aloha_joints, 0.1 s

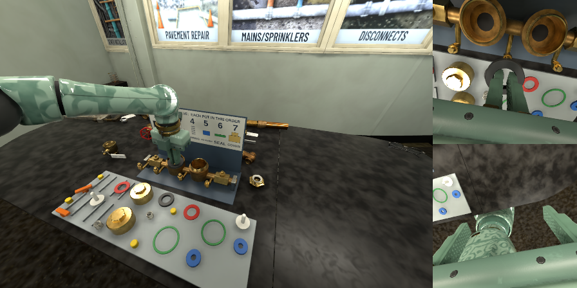R joints 160 61 -95 116 -111 156 -168, 339 -285 408, 0 -1 -100, -25 -97 0, 110. L joints 125 29 -118 83 138 -91 58, 591 187 144, -2 1 -100, -26 -96 0, 8. Torso joints 203. Base. Head 6 36. Camera 216 8 501, 80 8 -59, 10 -100 0
[2.185, 0.513, -2.065, 1.457, 2.403, -1.586, 1.020, 0.07, 2.796, 1.071, -1.654, 2.026, -1.940, 2.722, -2.930, 1.00, 0.203, 0.000, 0.000, 0.000, 0.099, 0.628]

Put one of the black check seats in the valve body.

[2.120, 0.481, -2.050, 1.261, 2.410, -1.615, 0.933, 0.10, 2.796, 1.072, -1.656, 2.025, -1.940, 2.722, -2.932, 1.00, 0.203, 0.000, 0.000, 0.000, 0.098, 0.628]
